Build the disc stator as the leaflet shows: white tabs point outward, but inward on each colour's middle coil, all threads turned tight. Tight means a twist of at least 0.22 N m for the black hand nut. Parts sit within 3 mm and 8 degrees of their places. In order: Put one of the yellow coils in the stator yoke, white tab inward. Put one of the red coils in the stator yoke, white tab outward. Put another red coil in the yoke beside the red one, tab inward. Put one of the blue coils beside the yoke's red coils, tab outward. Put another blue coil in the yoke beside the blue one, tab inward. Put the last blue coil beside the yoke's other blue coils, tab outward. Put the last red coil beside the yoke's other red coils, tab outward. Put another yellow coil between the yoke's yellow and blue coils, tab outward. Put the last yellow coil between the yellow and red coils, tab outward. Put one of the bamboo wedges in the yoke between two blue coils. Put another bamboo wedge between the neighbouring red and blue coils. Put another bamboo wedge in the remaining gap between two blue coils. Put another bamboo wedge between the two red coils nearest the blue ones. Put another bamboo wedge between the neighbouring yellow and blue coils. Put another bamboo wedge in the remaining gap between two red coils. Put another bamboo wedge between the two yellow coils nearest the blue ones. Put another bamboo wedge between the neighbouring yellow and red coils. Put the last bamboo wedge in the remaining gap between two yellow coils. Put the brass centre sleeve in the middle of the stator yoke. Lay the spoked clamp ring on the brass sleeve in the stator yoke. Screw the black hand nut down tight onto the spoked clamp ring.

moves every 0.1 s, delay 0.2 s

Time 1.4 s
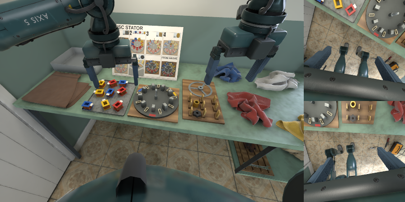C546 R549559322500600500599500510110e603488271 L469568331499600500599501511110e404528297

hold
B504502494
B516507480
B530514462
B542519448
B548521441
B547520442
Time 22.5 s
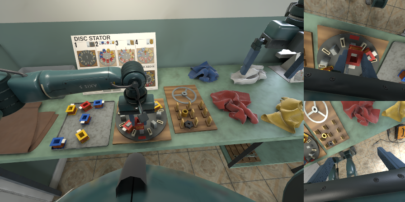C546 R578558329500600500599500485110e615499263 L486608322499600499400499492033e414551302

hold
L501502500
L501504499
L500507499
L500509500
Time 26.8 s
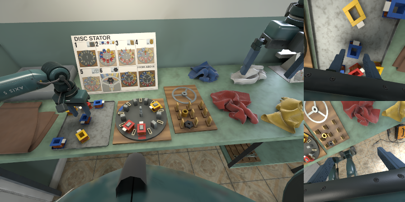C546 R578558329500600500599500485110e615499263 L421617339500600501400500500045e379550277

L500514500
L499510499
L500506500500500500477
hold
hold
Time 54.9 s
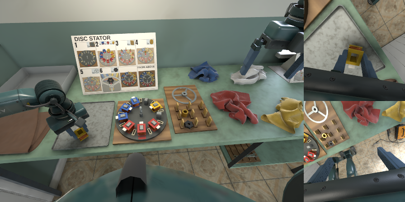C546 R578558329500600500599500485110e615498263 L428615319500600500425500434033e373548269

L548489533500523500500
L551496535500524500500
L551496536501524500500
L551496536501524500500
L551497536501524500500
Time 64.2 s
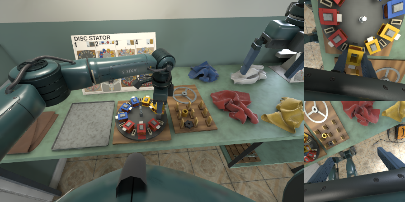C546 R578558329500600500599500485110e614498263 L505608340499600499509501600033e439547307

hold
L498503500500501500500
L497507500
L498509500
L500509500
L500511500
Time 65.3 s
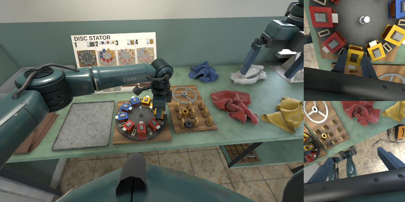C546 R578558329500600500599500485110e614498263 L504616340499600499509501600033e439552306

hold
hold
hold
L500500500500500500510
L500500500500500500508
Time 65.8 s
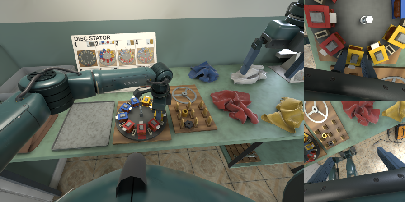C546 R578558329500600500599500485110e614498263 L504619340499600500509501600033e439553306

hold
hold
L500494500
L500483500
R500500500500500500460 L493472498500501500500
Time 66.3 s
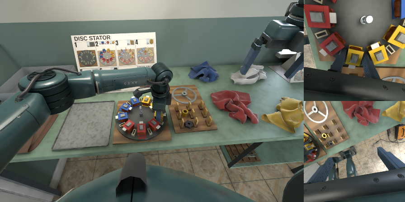C546 R578558329500600500599500485110e614498263 L504618340499600499509501600041e439553306

R500500500500500500460 L481465495
R500500500500500500460 L466468491500501499500
R500500500500500500460 L453479487500502500500
R499500500500500500460 L445489485500503500500
R500500500500500500460 L442493484499503500500
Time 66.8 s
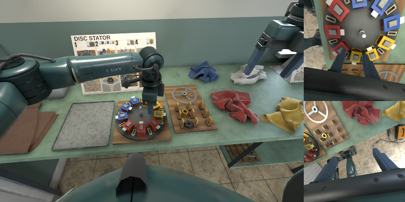C546 R578558329500600500599500485079e614498263 L490603337500600500512500599041e423544305

R500500500500500500460 L442493484499503500500
R500499500500500500460 L442493484499503501500
R500499500500500500463 L442494484499503501500
R500500500 L442494484499503500500e453493465
L441493484500503500500
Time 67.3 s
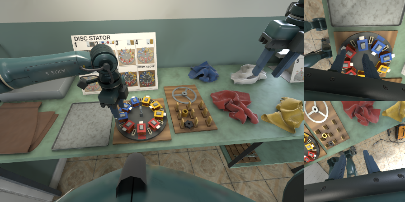C546 R578558329499600500599501486034e614498263 L459599328500600500517500599041e394542292

L441493484500503500500
L442494484
L442493484499502501500
L442493484500503501500
L442493484500503501500
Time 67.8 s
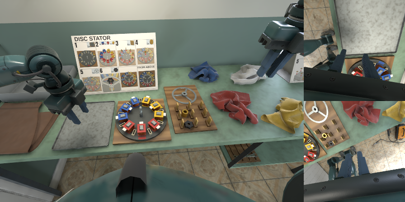C546 R578559329499600500599501485015e615498263 L428595319500600500522500598041e372540268

L445494485500503501500
L449496486
L459500489499501500500
L474505493
L487506496
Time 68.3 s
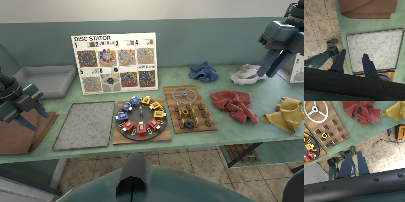C546 R578559329499600500599501485015e615498263 L400593311501600500526500596041e364540246

L495503499500500501500
L499501500
hold
hold
hold
hold
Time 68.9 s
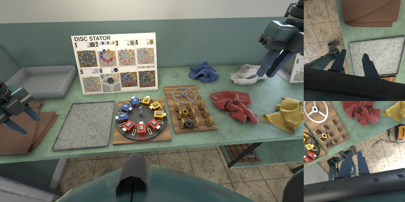C546 R578559329499600500599501485015e615498263 L397595310500600500526500596041e363541243

R501500500500501500500
R503501500501503501500
R506502500502506502500
R508503501502509503500
R510504501503512504500
R512506502503515506500
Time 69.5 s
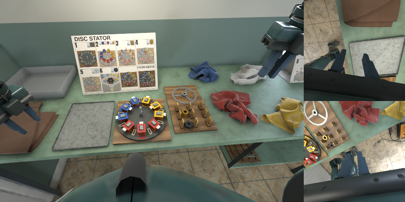C546 R580559329497600502597504477015e617500261 L397595310500600500526500596041e363541243

R512508502504517508500
R512511502504520509500e514521486
R510513503503522511500e513523487
R507516504502522513500
R503519506502523514500
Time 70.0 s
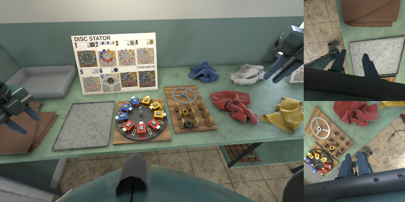C546 R587564330484598512582520447015e624511254 L397595310500600500526500596041e363541243

R497521508501524516500e512538493
R489522510499523518500e510541497
R480523513498521519500e507544503
R474523513497516517500e503543510
R472524510497506514500e500539513 Le499501500
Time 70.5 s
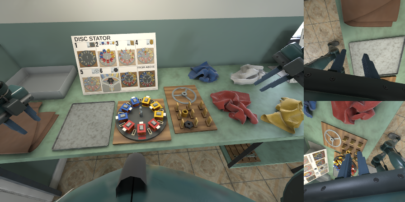C546 R583576335461589524543540419015e630532252 L397595310500600500526500596041e363541243

R473526506498496509500e497533516
R470526504499490505500e495529519 Le499497500
R465524503500487504500e492526523
R461522503500485503500e490521526
R458520502501483501500e487515531
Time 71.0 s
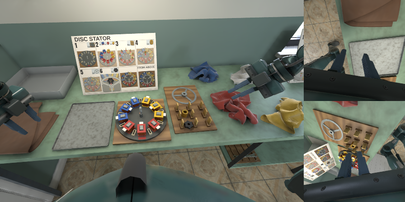C546 R566589339446582517541544420015e628551261 L397594310500600500526500596041e363540243

R456517501502482500500e485512532
R456515500502481498500e483508534
R459513499503480496500e482502534
R461511498504480495500e481495534
R464509497504481493500e480493532
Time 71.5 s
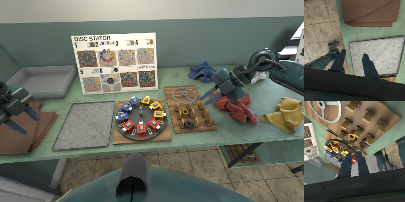C546 R545597339444583502564545437015e621556276 L397595310500600500526500596041e363540243

R470508497505481491500e479489531
R475507498505482490500e479483529
R481506499505483490500e478480527
R487505500505484489500e479480523
R492505502506485488500e480479520
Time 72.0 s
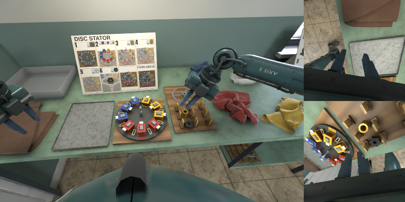C546 R528602338459591491587537468015e610551293 L397594310500600500526500596041e363540243

R496503503506487488500e482476517
R499502504506488489500e483475513
R502500506505489489500e484477511
R504500506505491489500e485480509
R505499506504493491500e488481506
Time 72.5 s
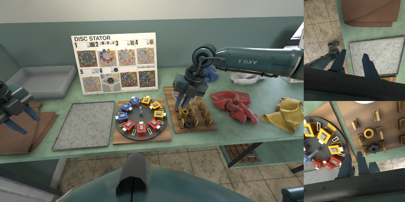C546 R526604340484598494599516498015e598536305 L397594310500600500526500596041e363540244

R506498506504494492500e489484505
R506498505503495493500e492487503
R505498504502497495500e492490503
R503499503502498496500e496493501
R502499502
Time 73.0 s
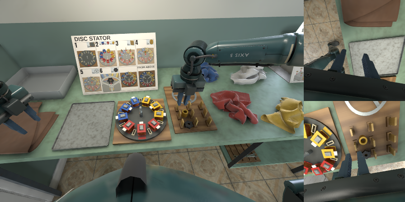C546 R529603343498600499600502509015e592528307 L397595310500600500526500596041e363540243

hold
hold
hold
R499511499
R498521498
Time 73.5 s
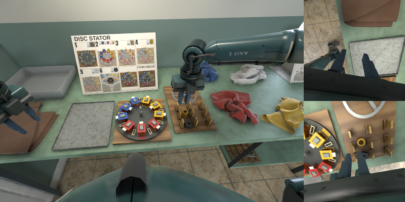C546 R529603343500600500599500510015e592528307 L397594310500600500526500596041e363540243

R499526498
R499524499
R499517499
R499511499
R500510499
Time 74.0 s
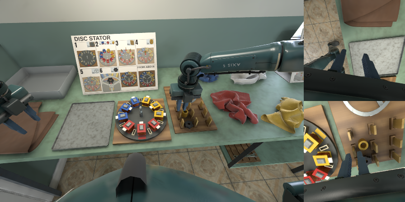C546 R528614342500600500600500510015e590533309 L397594310500600500526500596041e363540243

R500512500
R500510500
R500507500500499500484
hold
R500500500500500500500
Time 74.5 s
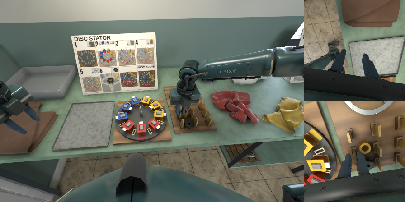C546 R528620342500600500599500511014e590536309 L397594310500600500526500596041e363540243

hold
R500498500
R500488500
R499474500500503500500e503485497
R493460500500514500500e498476498
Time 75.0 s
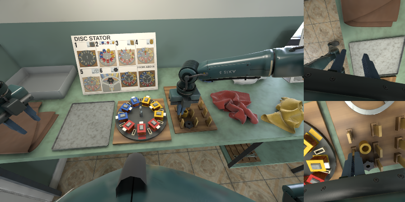C546 R528618342500600500599500511004e590535309 L397594310500600500526500596041e363540243

R484453500500525500500
R468462500499534500500
R453476501499539500500
R443490502500540500500
R440497502501541500500
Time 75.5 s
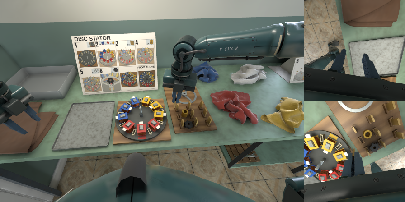C546 R515598343500600499593500462004e581524312 L397594310500600500526500596041e363540244

R439500501500541501500
R440500502500541501500e444498506
R440500502501541500500
R441501502501540500500
R445508501500538501500
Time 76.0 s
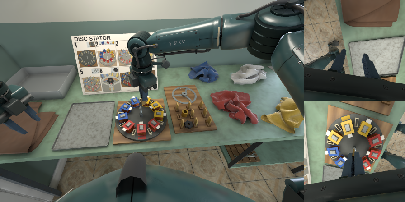C546 R486598344500600499547499412004e557524317 L397594310500600500526500596041e363540243

R452515502500534501500
R470520502501522500500
R486520501501511500500
R497513501
hold
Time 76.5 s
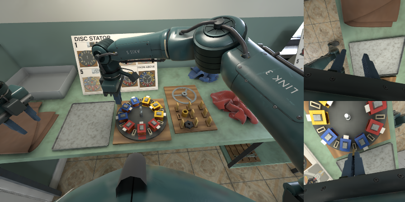C546 R462605344500600500491500400004e528531314 L397595310500600500526500596041e363540243

R501500501
hold
R500501501
R501507500
R501514500
R501515500
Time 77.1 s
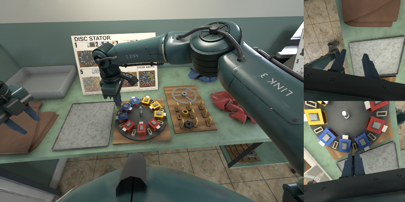C546 R462607344500600500491500400004e528533314 L397595310500600500526500596041e363540243

R500512500
R500509500
R500509500
R500508500
R500507500
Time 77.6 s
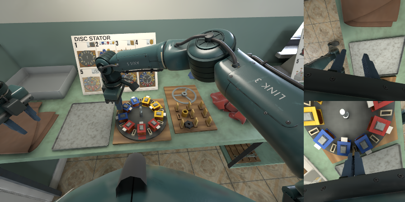C546 R462613344500600500491500400004e527536314 L397595310500600500526500596041e363540243

R500505501
R500504501
hold
hold
hold
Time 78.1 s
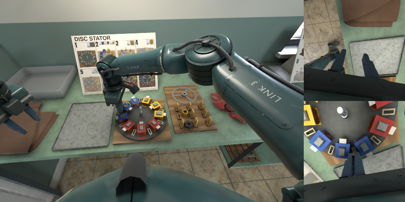C546 R462616344500600499491499400004e527538314 L397595310500600500526500596041e363540244

R500500501501500500510
R500500501501500500509
hold
hold
R500494499
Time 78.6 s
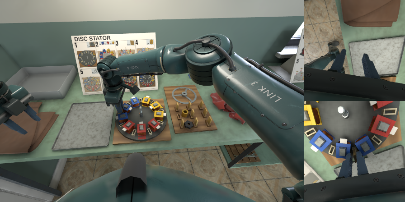C546 R462616344500600500491500400013e527538314 L397595310500600500526500596041e363540243

R501483499
R511475502500507500503
R530474505500518500500
R548481508500528500500
R558492510499535500500e551479505
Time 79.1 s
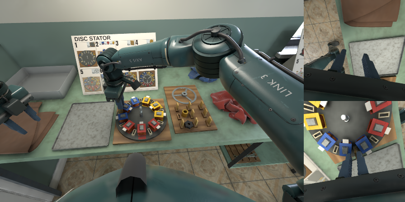C546 R468607345500600501479501402016e534531316 L397595310500600500526500596041e363540243

R563499510499539500500e552481501
R564500510500540500500
R564500510500539500500
R564500510499539500500
R561503510499538500500
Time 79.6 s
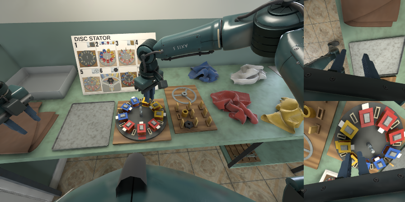C546 R501605350499600501420500439016e562521316 L397595310500600500526500596041e363540243

R556508509500535499500
R542514506500526499500e528510494
R523517504500514500500e517514498
R509515502500505500500
R502507501
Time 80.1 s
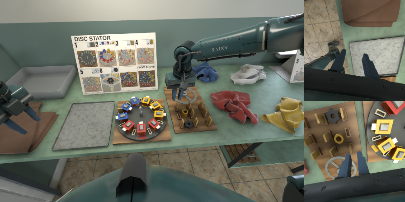C546 R526611354499600500401499489016e580524312 L397595310500600500526500596041e363540243

hold
hold
R501506499499500499500
R501513498
R501515498
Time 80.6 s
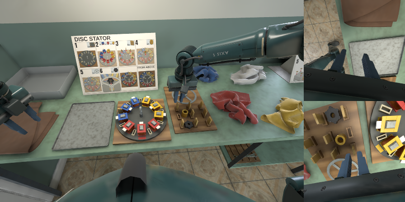C546 R527613354500600500400500490016e580525312 L397595310500600500526500596041e363540243

R501514499
R500510500
R500506500500500500484e501508501
R500503500
hold
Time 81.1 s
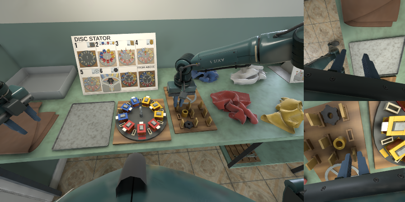C546 R527620354500600499401500490015e580529313 L397595310500600500526500596041e363540243

hold
hold
hold
R500498500
R500488500
R499476500500501500500
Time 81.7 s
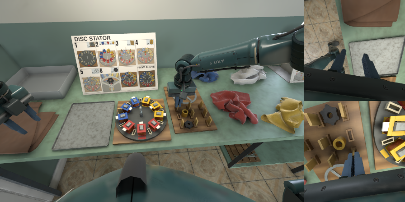C546 R527620354500600500401500490004e580529313 L397595310500600500526500596041e363540243

R495461498500507500500
R488454494500514500500
R471460488500520500500
R455474482500524500500
R446488478500525499500e461484506
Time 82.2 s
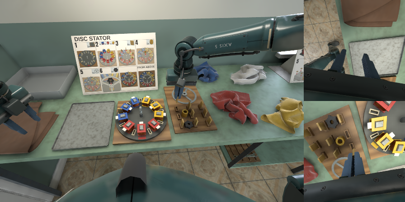C546 R523602352500600500400500505004e581522311 L397595310500600500526500596041e363540243

R443497476500525500500e455488506
R442500476500525500500
R442500477500526501500
R441500477500526501500
R443502476500525500500
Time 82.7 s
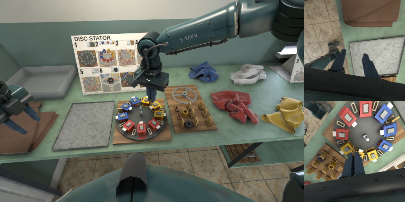C546 R491597339501600500416500554004e555513314 L397594310500600500526500596041e363540243

R449510478500523500500
R459518483500519501500
R476522490500512501500
R490519496500506501500
R498512499
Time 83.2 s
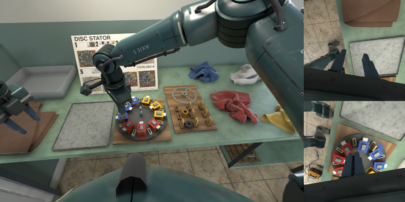C546 R467604329501600500441501581004e533517312 L397594310500600500526500596041e363540243

R500504501500500500500
hold
hold
R499506498
R499511498
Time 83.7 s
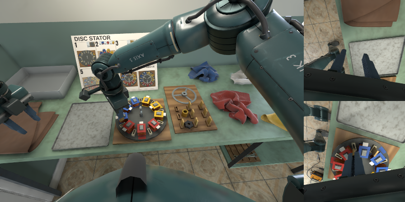C546 R466607329500600500443500582004e532519312 L397594310500600500526500596041e363540243

R499513499
R500511500
R500510500
R500509500
R500507500
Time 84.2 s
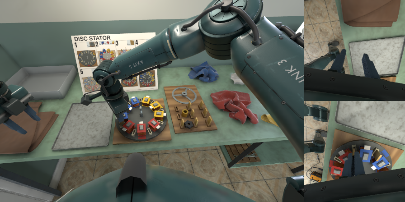C546 R466613328500600500442500582004e530522313 L397594310500600500526500596041e363540243

R500506500
R500505500
R500504500
R500503500
hold
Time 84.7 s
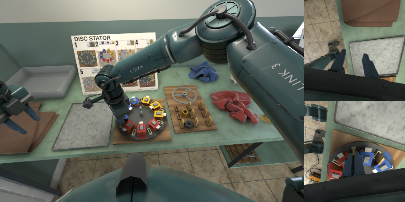C546 R466616328500600500443500582004e530524313 L397594310500600500526500596041e363540243

R500500500
hold
R500500500500500500510
R500500500500500500509
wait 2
R500498500
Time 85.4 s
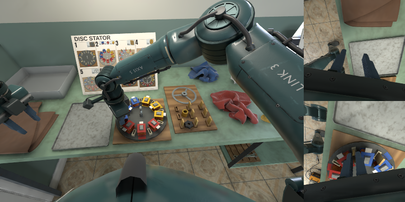C546 R466616328500600500442500582013e529524313 L397594310500600500526500596041e363540243

R501489500
R505480500500498500503
R522481501500491500500
R541486501500482500500
R554493502500475500500
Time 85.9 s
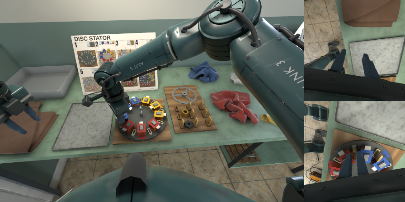C546 R468611328500600500440500580016e535519313 L397594310500600500526500596041e363540243

R558499502500472500500
R560502502500470500500e553493499
R561501502500469499500
R561501502500469499500
R561502502500470499500e559508488
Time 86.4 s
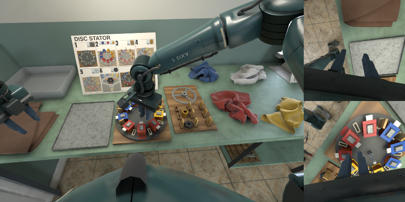C546 R498609329500600500409499542016e563514313 L397595310500600500526500596041e363540243

R556502502500472500500e558514485
R548504501499476500500e548517485
R534507501499485499500e534518489
R520510500500493499500e518514494
R509507500e506507498
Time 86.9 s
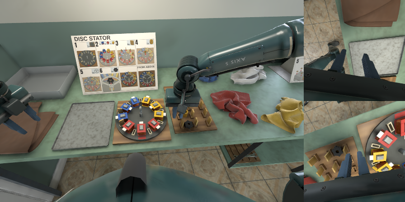C546 R527610330499600500400499493016e591521306 L397594310500600500526500596041e363540243

hold
hold
hold
R498506500
R498513500
